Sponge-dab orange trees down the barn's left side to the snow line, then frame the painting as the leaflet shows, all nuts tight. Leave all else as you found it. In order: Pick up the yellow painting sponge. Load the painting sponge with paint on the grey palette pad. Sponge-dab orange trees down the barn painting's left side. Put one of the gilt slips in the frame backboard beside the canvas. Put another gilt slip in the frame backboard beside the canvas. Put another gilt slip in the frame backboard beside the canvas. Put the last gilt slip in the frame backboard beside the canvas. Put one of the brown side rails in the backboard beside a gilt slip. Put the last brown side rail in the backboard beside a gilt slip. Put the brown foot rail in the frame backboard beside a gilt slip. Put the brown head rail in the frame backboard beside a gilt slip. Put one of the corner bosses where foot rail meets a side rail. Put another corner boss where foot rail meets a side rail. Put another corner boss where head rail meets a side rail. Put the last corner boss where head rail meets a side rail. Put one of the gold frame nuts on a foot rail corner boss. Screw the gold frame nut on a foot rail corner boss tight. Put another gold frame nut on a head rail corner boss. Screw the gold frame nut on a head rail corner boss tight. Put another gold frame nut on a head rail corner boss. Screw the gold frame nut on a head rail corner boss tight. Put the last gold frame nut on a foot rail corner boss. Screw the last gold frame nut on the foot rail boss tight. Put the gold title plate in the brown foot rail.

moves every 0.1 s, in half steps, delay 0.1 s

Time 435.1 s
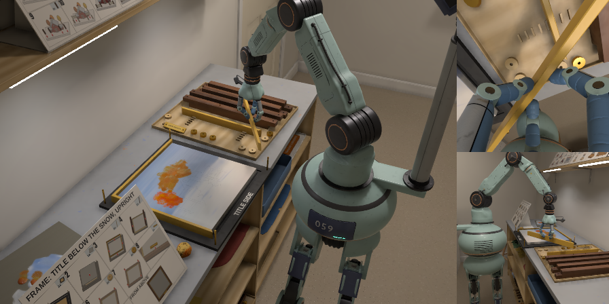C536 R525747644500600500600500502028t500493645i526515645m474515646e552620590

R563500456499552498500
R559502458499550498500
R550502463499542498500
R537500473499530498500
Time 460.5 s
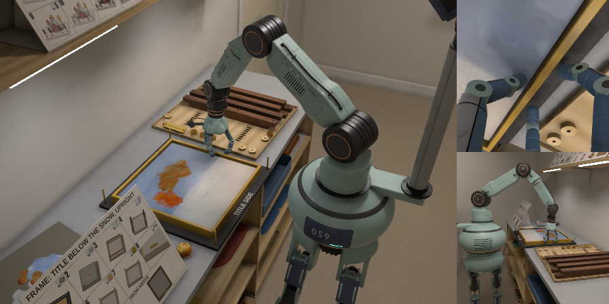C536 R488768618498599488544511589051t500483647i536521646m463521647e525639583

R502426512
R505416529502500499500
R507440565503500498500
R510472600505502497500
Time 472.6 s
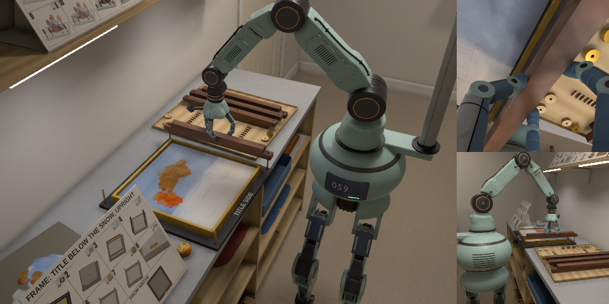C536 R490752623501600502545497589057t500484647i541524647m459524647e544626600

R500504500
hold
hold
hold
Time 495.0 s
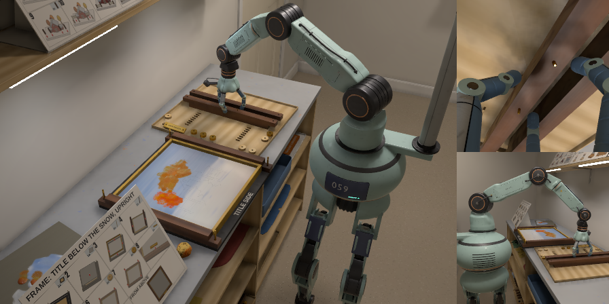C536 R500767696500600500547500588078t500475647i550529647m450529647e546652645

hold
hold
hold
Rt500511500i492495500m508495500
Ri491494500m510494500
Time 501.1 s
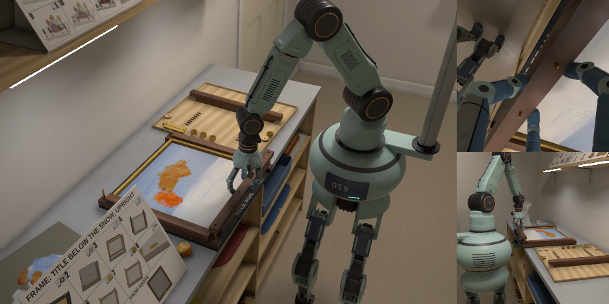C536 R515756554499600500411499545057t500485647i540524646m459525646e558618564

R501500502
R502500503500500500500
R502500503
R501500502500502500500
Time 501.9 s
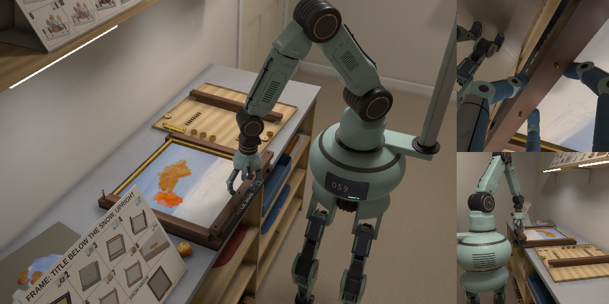C536 R515757554499600501411499545057t500485647i540524646m459525646e557618563

hold
hold
R500498500
hold
R500502500
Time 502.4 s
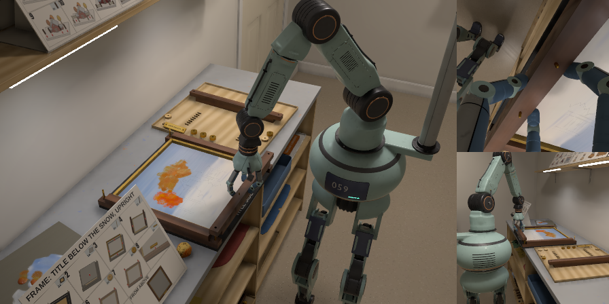C536 R515758554499600501411499545057t500485647i540524646m459525646e557619563

R500516500
R500532500
R500532500
R500522500
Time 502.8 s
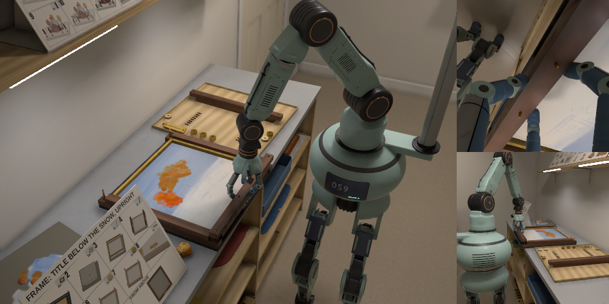C536 R515762554499600501411499545057t500485647i540524646m459525646e554621562

R503510501
hold
hold
hold
hold
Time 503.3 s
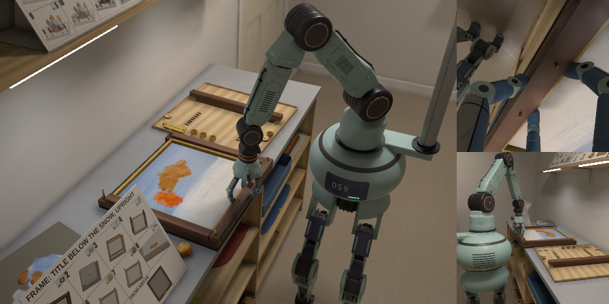C536 R515765554499600501411499545057t500485647i540524646m459525646e552624561

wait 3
Rt500491498i515508499m488507500
Rt500492497i515509499m485509499
Rt500492497i515509499m485509499
R500502500t500491500i507504499m492504499
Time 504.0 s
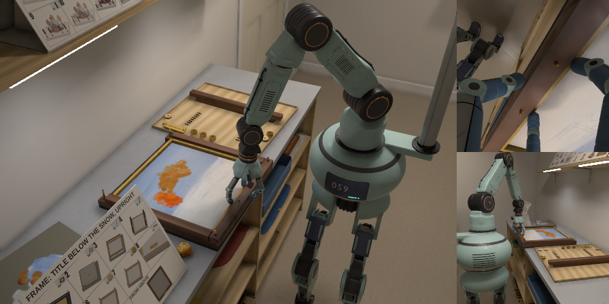C536 R515765554499600501411499545078t500479644i552531646m449531646e552623561

Rt500496502i499499500m501498500
Rt500499503i495497501m505496501
Rt500502502i495497501
hold
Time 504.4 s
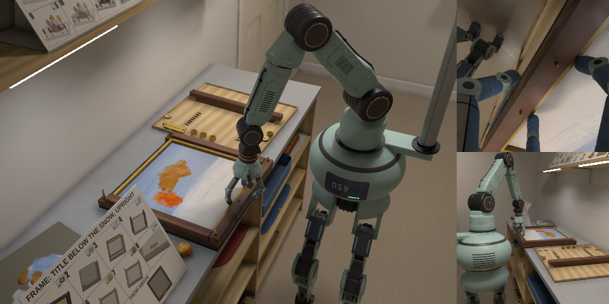C536 R515765554499600501411499545082t500474646i552531646m448531646e552624561

Ri498498500
Ri499499500m502498500
Rm503498500
Rm503497500
R500496500m501499500
R501476502m499500501
R501452506m499501500
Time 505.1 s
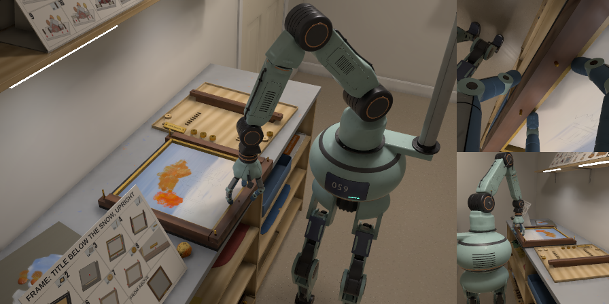C536 R515765554499600501411499545077t500475647i550529646m451528646e552623561

R500432530500508500500m499501500
R497428561500518500500
R494454595499528498500
R492486617499534498500
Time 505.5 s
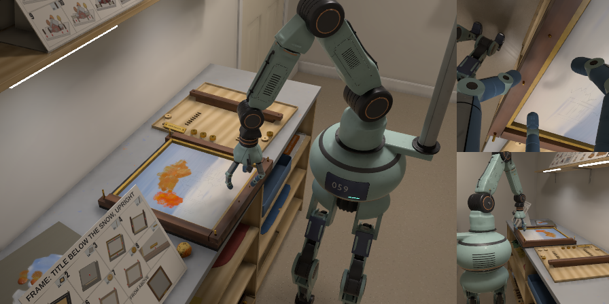C536 R515750564498600500415498553078t500475647i550529646m450529647e561614571

R491500627500538500500
R491502631500540500500
R494502632502538499500
R493502630502538499500
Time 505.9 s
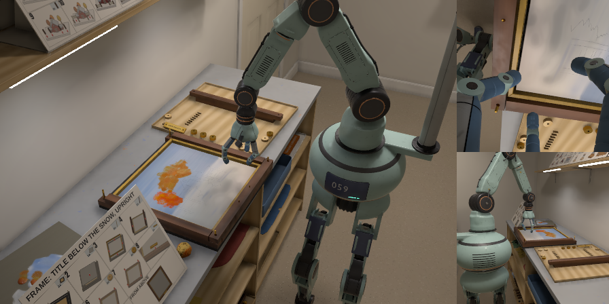C536 R514750588499600499431500573078t500475647i550529646m450529647e559613581

R491502627502538499500
R492504626502538499500
R493504627503538501500
R493502627503538501500
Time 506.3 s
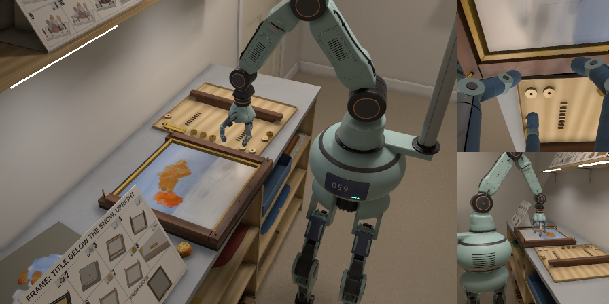C536 R512750620500600499459501591078t500475647i550529646m450529647e556616600

R492502628502538499500
R491502631502538499500
R493502630502538499500
R493502627502538499500
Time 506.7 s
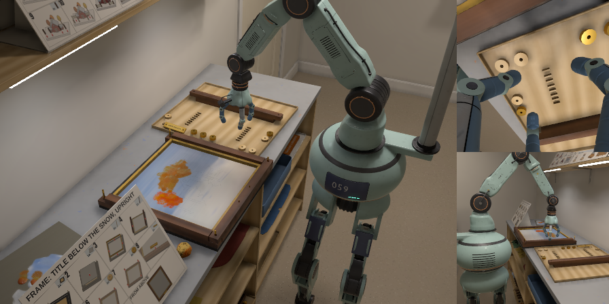C536 R510750644500600499483501599078t500475647i550529646m450529647e554620612

R493502630502538499500
R493504627503538501500
R492504626503538501500
R491502624502538499500
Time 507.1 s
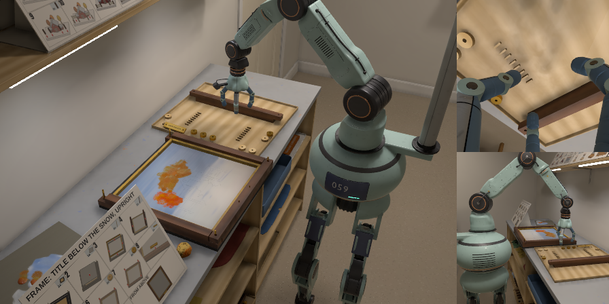C536 R509750673500600499512501599078t500475647i550529646m450529647e553628628

R492502621502536499500
R493502619502534499500
R494502592503528501500
R496502562503520501500
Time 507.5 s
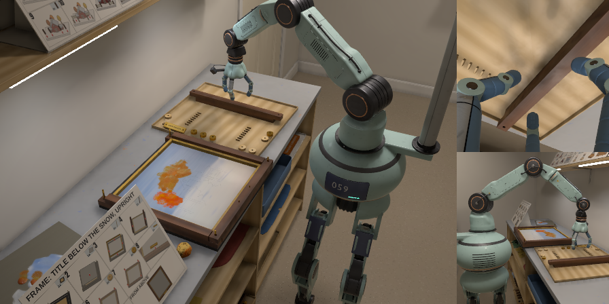C536 R507751700501600499539501592078t500475647i550529646m450529647e553642644

R499500531
R500500509
hold
hold
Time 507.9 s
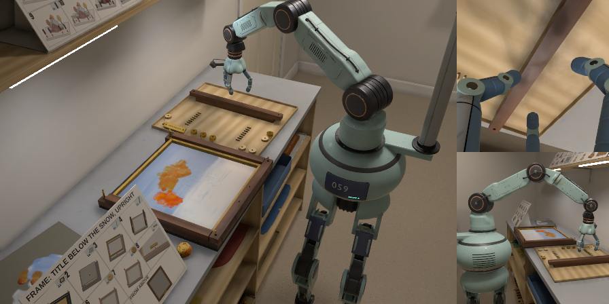C536 R507751708501600499547500588078t500475647i550529646m450529647e553647648

hold
hold
R497500499
hold
R498500501
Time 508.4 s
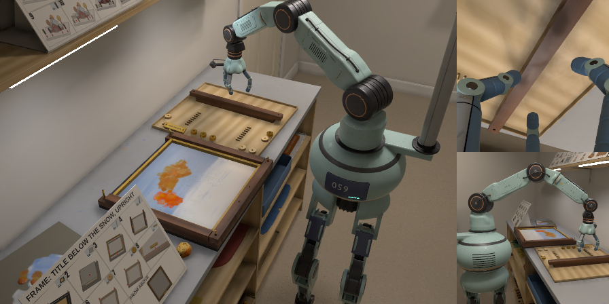C536 R506751708501600500547500588078t500475647i550529646m450529647e553647648

hold
hold
R503526501
R504554503500502500500
R504564503
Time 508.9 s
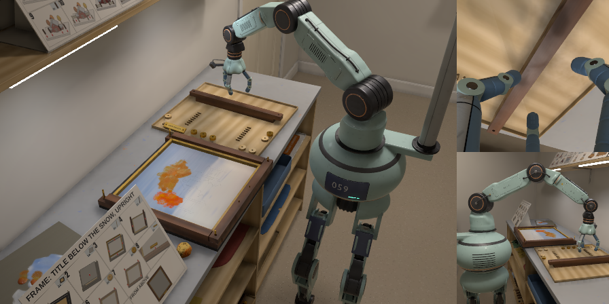C536 R507755708501600500547500588078t500475647i550529646m450529647e552650650

R501560502
R500546500
R500532500
R500514500
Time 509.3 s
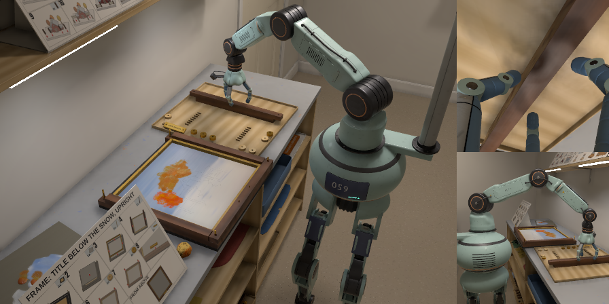C536 R507766709501600500548500588078t500475647i550529646m450529647e551655651

hold
hold
hold
Rt500510500i492495500m509495500
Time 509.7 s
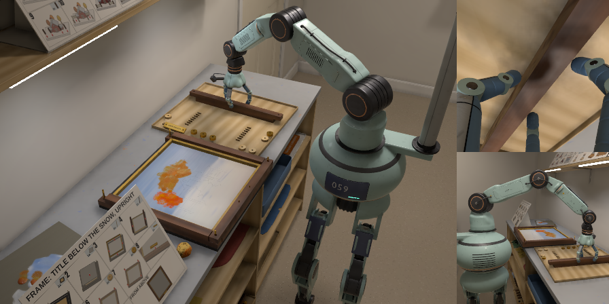C536 R507767709501600500548500588078t500475647i550529646m450529647e550656652

Rt500511500i490494500
Rt500511500i492495500
Rt500509499m504498500
Rt500513497i496497501m505496500
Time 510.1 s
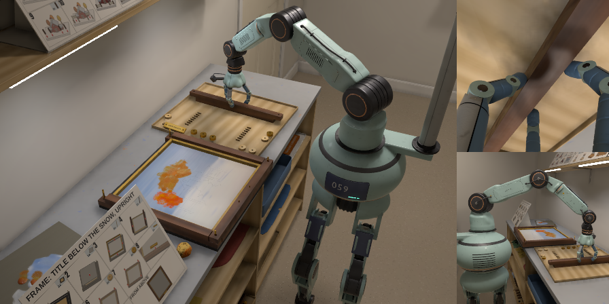C536 R507767709501600500548500588061t500483648i542525646m457525647e550656652

Rt500517494i495495500m506494499
Rt500518492i494492500m507491499
Rt500519489i493489499m508488498
Rt500517489i492485498m508485498
Rt500515490i492482498m508482498
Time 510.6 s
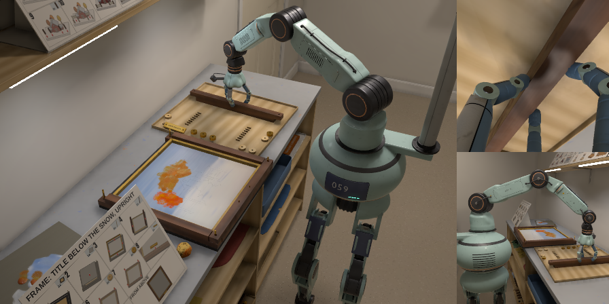C536 R507767709500600500548500588058t500487648i541527647m459527647e550656652

hold
hold
R499476498
R499446498
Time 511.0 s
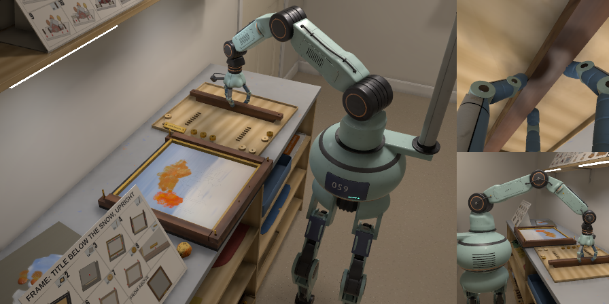C536 R507767709501600500548500588057t500484648i541524647m459524647e550656652

R496412497500498500500
R491396491500492500500
R467416475500474500500
R445448455500456500500
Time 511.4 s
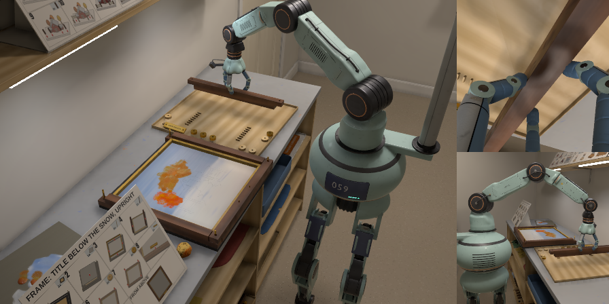C536 R505749707500600500543500590057t500484648i541524647m459523647e553647648

R432476444500446500500
R431494442500446500500
R431500442500446500500
R434500443500446500500
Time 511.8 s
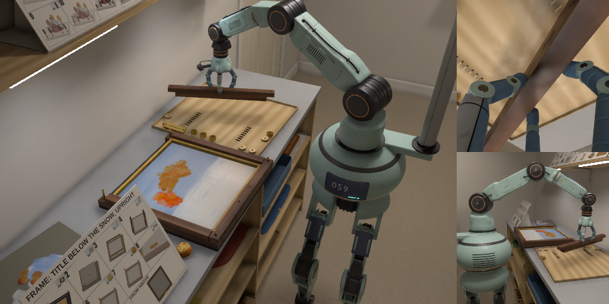C536 R491744695501600500505500600057t500484648i541523647m459523647e547645640

R433502441498444501500
R434502443498444501500
R431500442500444500500
R431500442500446500500
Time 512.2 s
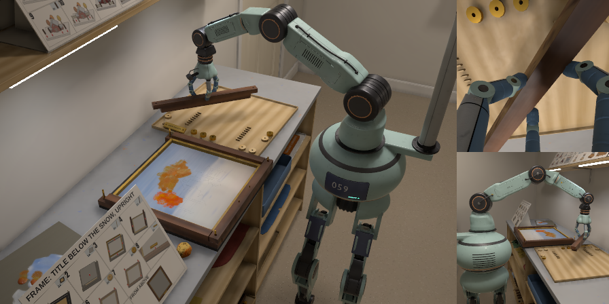C536 R476745682501600500462500593057t500484648i541523647m459523647e540649634

R434502443500446500500
R434500443500446500500
R434500443498446501500
R436502447498448501500
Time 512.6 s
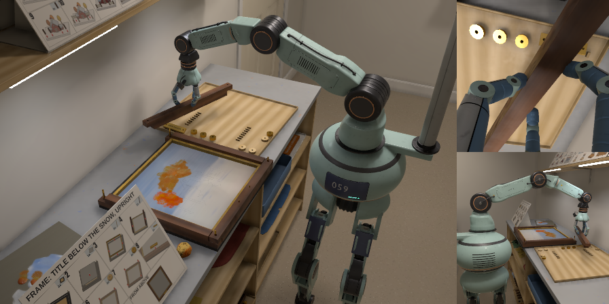C536 R459745668501600500424501565057t500484648i541523647m459523647e531659627

R448502456501458502500
R463500466501470502500
R481498483500484500500
R495498496
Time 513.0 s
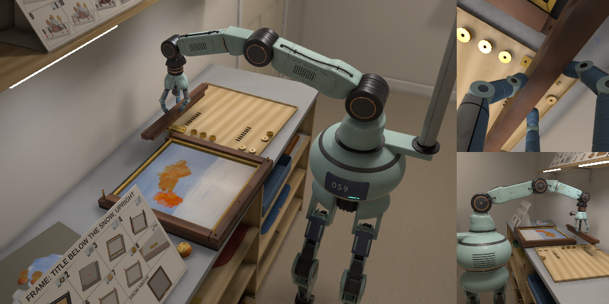C536 R450746661501600500411501546057t500484648i541523647m459523647e527666624

hold
hold
hold
B506500500
B518500500
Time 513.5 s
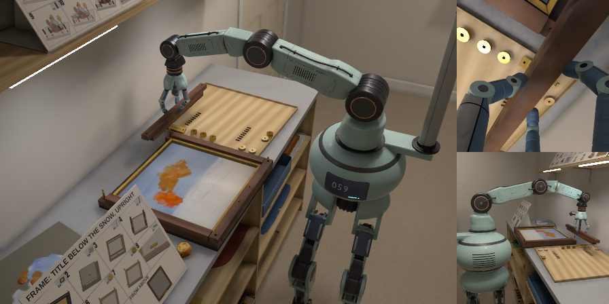C536 R450746661501600500411501545057t500484648i541523647m459523647e526667623

B530500501
B542500501
B551499501
B556499501
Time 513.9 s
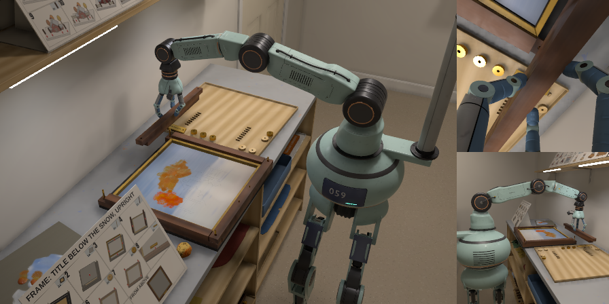C536 R445746650501600500411501545057t500484648i541523647m459523647e521667613

B561500501
B563500501
B562499501
B559499501
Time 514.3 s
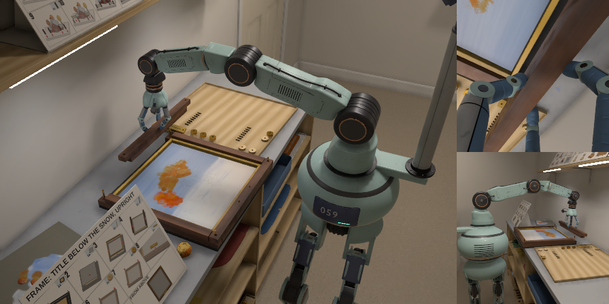C536 R434746625501600500411501545057t500484648i541523647m459523647e510667589

R499500503 B553500501
B544500501
B534500501
B523500500
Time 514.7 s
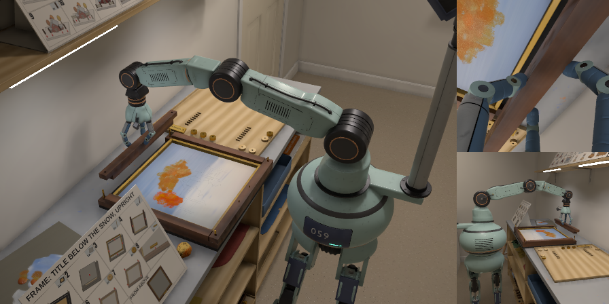C536 R423746603501600501410501545057t500484648i541523647m459523647e500667567

R502498504498500501500 B511500500
hold
hold
hold
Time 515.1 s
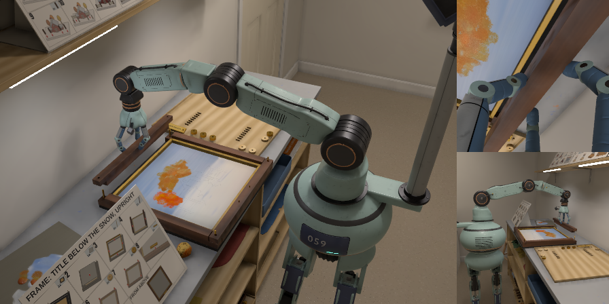C536 R421746597501600500410501545057t500484648i541523647m459523647e497667561

hold
hold
hold
hold
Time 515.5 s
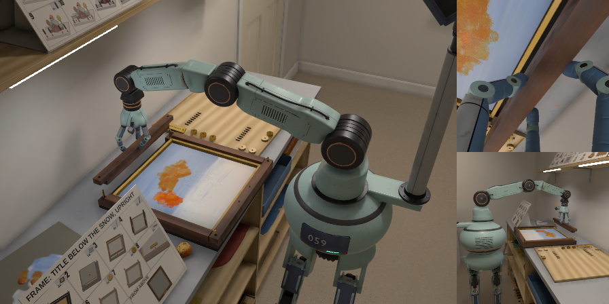C536 R421746597501600500410501545057t500484648i541523647m459523647e498667561

R500518504
R500536509
R500540509
R500532509
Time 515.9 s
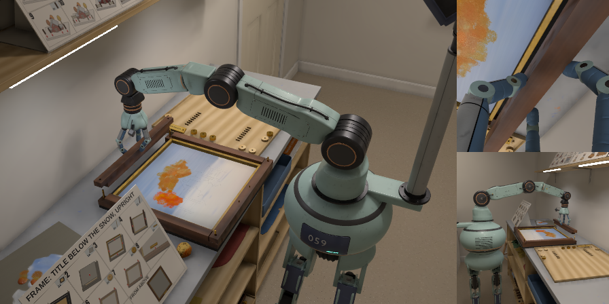C536 R421750598501600500410501545057t500484648i541523647m459523647e497670562

R502518504
R501504502
R500498500
hold
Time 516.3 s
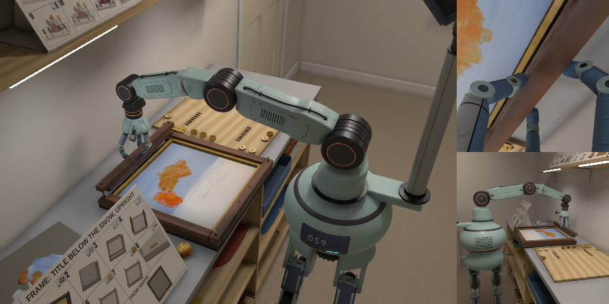C536 R421755599501600500410501545057t500484648i541523647m459523647e497672563

hold
R501502502502502499500
R500506504
R500506504
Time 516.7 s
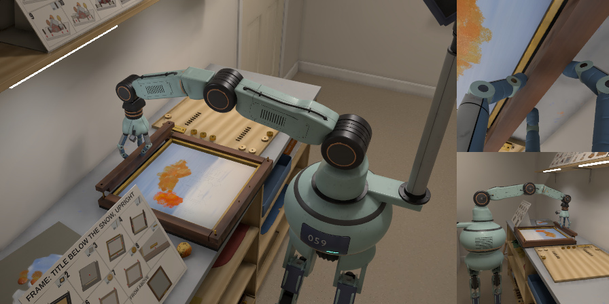C536 R421755600501600500411501545057t500484648i541523647m459523647e497673563

R502502504499498498500
R502500499
R501502497500500500500
R498502496
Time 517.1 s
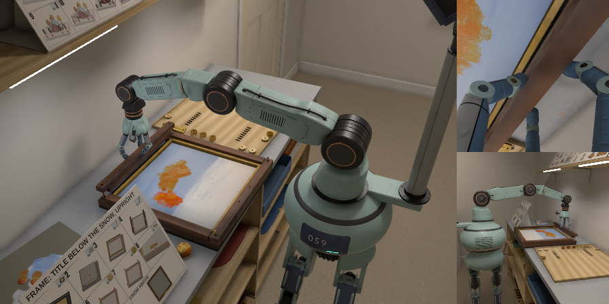C536 R421756600502600500411501545057t500484648i541523647m459523647e496674563

R499502498
R501502502500502500500
R502500504
R501502502
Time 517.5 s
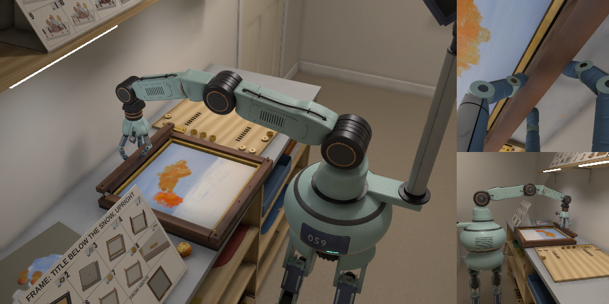C536 R421757600502600500411502546057t500484648i541523647m459523647e496675563

R501504502500498500500
R500504500
hold
hold
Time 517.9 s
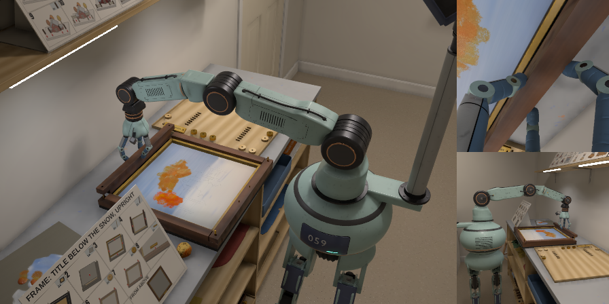C536 R421758600502600500411502545057t500484648i541523647m460523647e496675563

hold
R500516500
R500534500501500502500
R500534500
R500524500
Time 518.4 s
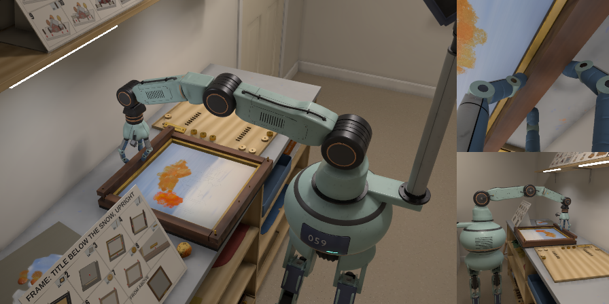C536 R421762600501600500411501545057t500484648i541523647m460523647e496677563

R500512500
hold
hold
Rt500491498i512507500m485508499
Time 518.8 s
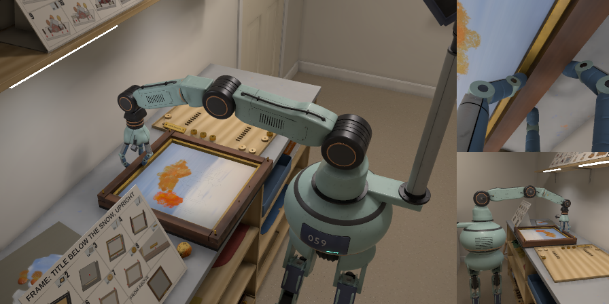C536 R421765600501600500411501545057t500484648i541523647m460523647e496679563

Rt500492497i515509499m485509499
Rt500492497i515509499m485509499
R500502500t500491500i506504499m494504499
Rt500497502i498499500m502499500
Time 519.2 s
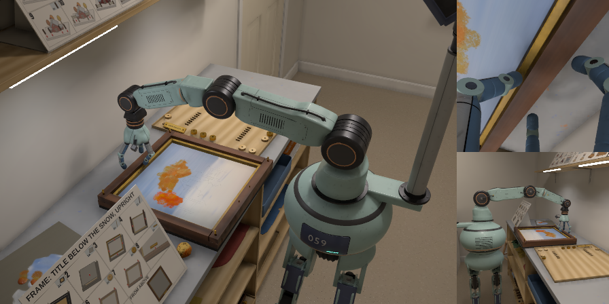C536 R421765600501600500411501545082t500476645i554530647m446531646e496678563

Rt500501502i495498500m505498501
Rm504498501
Rt500502500m503499500
Rt500501500
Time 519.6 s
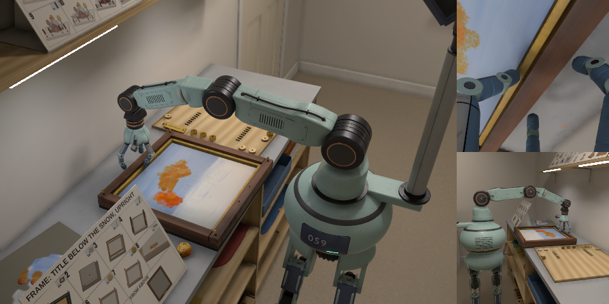C536 R421765600501600500411501545080t500474647i551529646m449530647e496679563

Rt500501500
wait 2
R500470500
R500438500
R500428500
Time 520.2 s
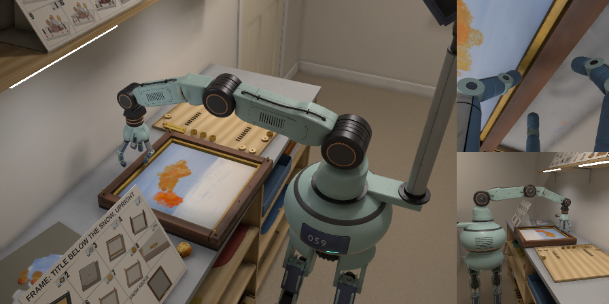C536 R421760600501600500411500545078t500475647i551529646m450529646e496677563

R502434499
R500460500
hold
hold
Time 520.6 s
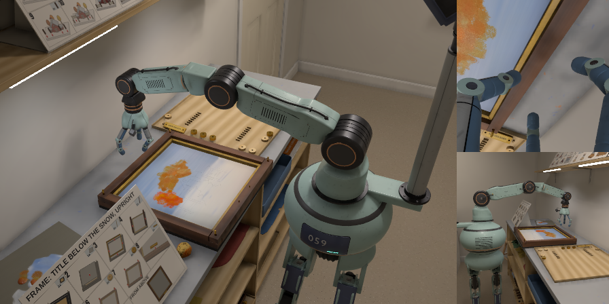C536 R421749600501600500411500545078t500475647i551529646m450529646e497670563

R500500500
Rt500484500i490494500m509494500
Rt500468500i501500500m499500500
Rt500464501i513507500m487507500
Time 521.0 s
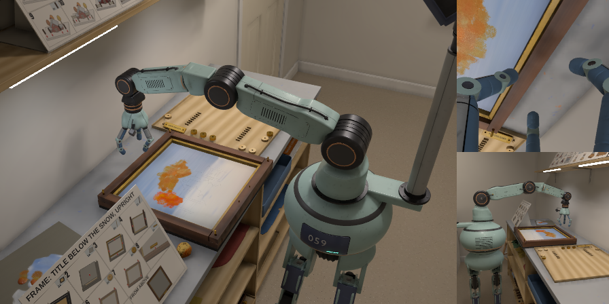C536 R421749600501600500411501545078t500466647i546527647m454527646e497670563

Rt500460500i522513501m478513501
Rt500475500m484509501
Rt500485498i509505500m491505500
Rt500497499i505503499m495503499
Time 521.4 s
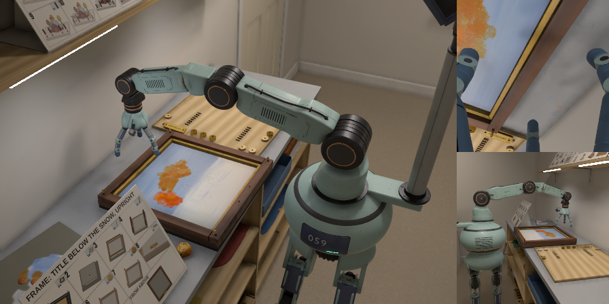C536 R421749600501600500411501545140t500421648i567539647m433539648e497670563

Rt500497499
hold
R504500503t500505500i495497500m505497500
R520494512t500513500i490494500m510494500
